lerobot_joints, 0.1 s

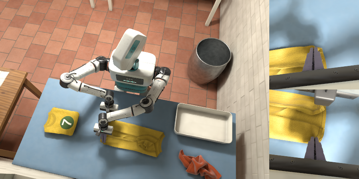R joints 118 33 -112 131 77 -73 99, 419 -110 23, 44 1 -90, 0 -100 -1, 3. L joints 104 -12 -107 59 -92 73 73, 581 -110 24, 41 1 -91, 1 -100 0, 3. Torso joints 207. Base. Camera 785 152 1536, -40 -7 -91, -19 98 1
{"right_j1.pos": 118.1, "right_j2.pos": 33.5, "right_j3.pos": -112.4, "right_j4.pos": 131.2, "right_j5.pos": 77.1, "right_j6.pos": -72.6, "right_j7.pos": 99.3, "right_grip.pos": 2, "left_j1.pos": 104.1, "left_j2.pos": -12.4, "left_j3.pos": -106.6, "left_j4.pos": 58.5, "left_j5.pos": -91.5, "left_j6.pos": 72.9, "left_j7.pos": 72.9, "left_grip.pos": 2, "t1.pos": 206.8, "forward.pos": 0.0, "left.pos": 0.0, "turn_left.pos": 0.0}

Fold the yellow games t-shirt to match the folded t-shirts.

{"right_j1.pos": 119.9, "right_j2.pos": 33.1, "right_j3.pos": -109.9, "right_j4.pos": 130.2, "right_j5.pos": 80.9, "right_j6.pos": -73.9, "right_j7.pos": 97.7, "right_grip.pos": 4, "left_j1.pos": 105.9, "left_j2.pos": -11.5, "left_j3.pos": -105.3, "left_j4.pos": 59.0, "left_j5.pos": -90.5, "left_j6.pos": 74.4, "left_j7.pos": 71.3, "left_grip.pos": 1, "t1.pos": 206.9, "forward.pos": 0.0, "left.pos": 0.0, "turn_left.pos": 0.0}
